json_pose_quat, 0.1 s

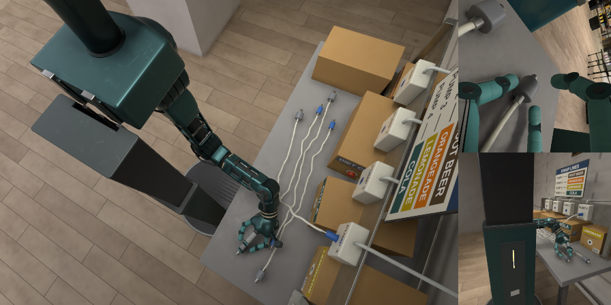R -159 -325 42, -85 22 -49, -1 90 44, 49, tips 0 -33 153, 28 16 152, -28 16 152. Base. Camera -120 -365 1028, 23 26 -94, 50 -86 -11
{"arm": {"position": [-0.159, -0.325, 0.042], "rotation": [0.469, 0.115, -0.854, -0.193], "gripper": 0.049, "thumb": [0.000, -0.033, 0.153], "index": [0.028, 0.016, 0.152], "middle": [-0.028, 0.016, 0.152]}, "base": [0.000, 0.000, 0.000]}

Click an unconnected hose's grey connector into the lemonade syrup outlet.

{"arm": {"position": [-0.166, -0.323, 0.030], "rotation": [0.469, 0.115, -0.854, -0.192], "gripper": 0.040, "thumb": [0.000, -0.027, 0.153], "index": [0.024, 0.014, 0.152], "middle": [-0.024, 0.014, 0.152]}}
